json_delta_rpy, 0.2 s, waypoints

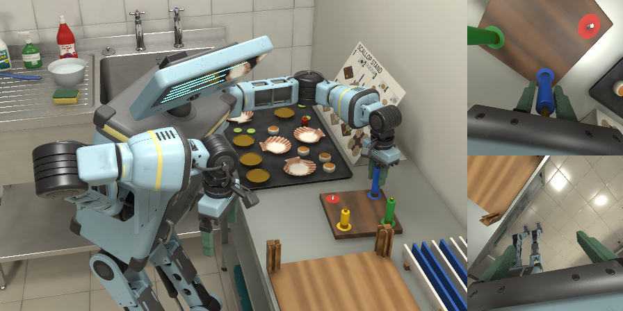R 333 -274 1190, 0 0 -100, 0 -100 0, 110. L 551 359 988, 0 0 -100, -84 54 0, 32. Base. Camera 807 -1209 2092, -35 76 -55, 91 42 -1

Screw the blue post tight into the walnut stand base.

{"right": {"position": {"x": 0.0, "y": -0.1, "z": -0.3}}, "left": {"rotation": {"roll": 0.0, "pitch": 0.0, "yaw": 9.0}}, "base": {"forward": -0.1, "left": 0.1, "turn_left": 0.0}}
